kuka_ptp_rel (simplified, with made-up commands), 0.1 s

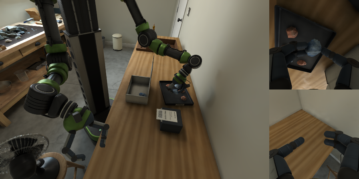R joints 23 14 92 57 -75 46, 708 -348 1063, 85 -7 -52, -5 -100 5, 48, tips 0 -33 130, 12 32 131, -12 32 131. L joints 13 31 57 34 -109 61, 607 277 897, 0 0 -100, -37 -93 0, 32, tips 0 25 129, 12 -24 131, -12 -25 131. Torso joints 736. Base. Camera 903 -375 1476, -55 51 -66, 65 76 5

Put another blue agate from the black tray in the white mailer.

R: GRIP(48.0)
L: PTP_REL {A1 -2.08, A2 -0.45, A3 3.59, A4 -0.20, A5 1.63, A6 2.78}
L: GRIP(17.5)
